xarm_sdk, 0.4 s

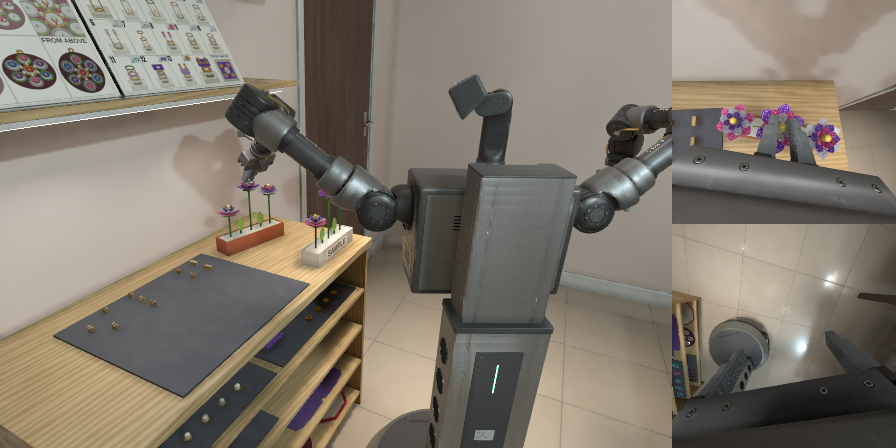R 361 -520 184, 0 0 -100, 0 -100 0, 110. L 464 654 240, 40 43 -81, 73 -68 0, 16. Base. Camera -932 370 654, 92 -1 -38, -1 -100 1
right.set_servo_cartesian([361.1, -519.8, 183.9, -180.0, 0.0, 0.0])
right.set_gripper_position(850)
left.set_servo_cartesian([464.1, 653.7, 240.4, 179.8, -35.9, 47.2])
left.set_gripper_position(124)
base.move(0.0, 0.0, 0.0)

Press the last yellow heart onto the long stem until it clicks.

right.set_servo_cartesian([360.9, -520.1, 183.7, -180.0, 0.0, 0.0])
left.set_servo_cartesian([439.1, 627.7, 271.9, 179.7, -35.9, 47.2])
left.set_gripper_position(420)
base.move(0.0, -0.1, 0.0)
